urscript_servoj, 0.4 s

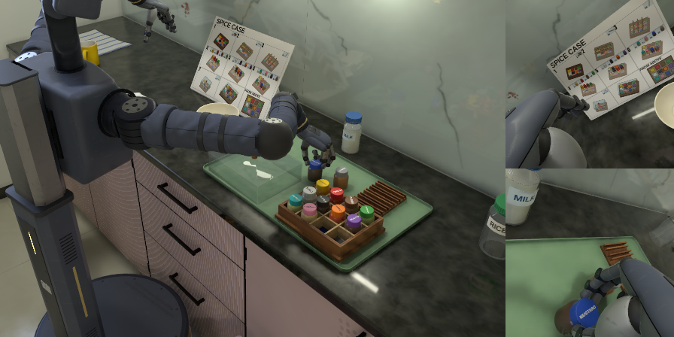R joints 98 70 -110 106 52 -82 101, 525 -452 63, 0 0 -100, 52 -85 0, 31, tips 15 21 125, 24 67 126, 6 68 126, -10 41 66, -22 39 60. L joints 108 44 -70 116 80 -102 68, 479 149 334, 0 0 -100, -100 0 0, 96, tips 15 12 123, 21 -106 124, 4 -106 125, -13 -107 122, -28 -104 102. Torso joints 627. Base. Camera -621 -1148 960, 63 52 -57, 64 -77 0
servoj([1.7126, 1.2211, -1.9278, 1.8439, 0.9090, -1.4304, 1.7640]) # right
rq_move(172) # right
set_thumb([0.015, 0.021, 0.125]) # right
set_index([0.024, 0.067, 0.126]) # right
set_middle([0.006, 0.068, 0.126]) # right
set_ring([-0.010, 0.041, 0.066]) # right
set_little([-0.022, 0.039, 0.060]) # right
servoj([1.8838, 0.7630, -1.2171, 2.0167, 1.4034, -1.7785, 1.1941]) # left
rq_move(0) # left
set_thumb([0.015, 0.012, 0.123]) # left
set_index([0.021, -0.106, 0.124]) # left
set_middle([0.004, -0.106, 0.125]) # left
set_ring([-0.013, -0.107, 0.122]) # left
set_little([-0.028, -0.104, 0.102]) # left
set_torso([0.627])
set_base([0.000, 0.000, 0.0000])

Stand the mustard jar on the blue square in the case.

servoj([1.7308, 1.2307, -1.9121, 1.8553, 0.9227, -1.4549, 1.7455]) # right
rq_move(218) # right
set_thumb([0.016, 0.041, 0.120]) # right
set_index([0.023, 0.060, 0.123]) # right
set_middle([0.006, 0.060, 0.123]) # right
set_ring([-0.010, 0.041, 0.061]) # right
set_little([-0.020, 0.039, 0.055]) # right
servoj([1.8841, 0.7639, -1.2166, 2.0181, 1.4040, -1.7788, 1.1946]) # left
set_base([0.000, 0.000, 0.0005])
